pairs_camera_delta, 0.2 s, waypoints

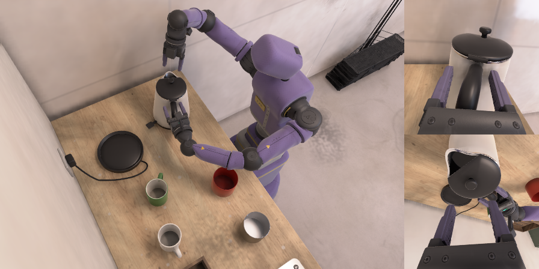R -108 -253 1213, -16 67 72, 94 33 -10, 48. L -110 -102 1263, -35 -83 42, 93 -28 23, 52. Camera 1240, 8 -48 -87

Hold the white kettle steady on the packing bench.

R: position x=+0 y=+0 z=+0 | L: position x=-1 y=-1 z=+1 rotation rx=+0.0 ry=-0.1 rz=-0.1
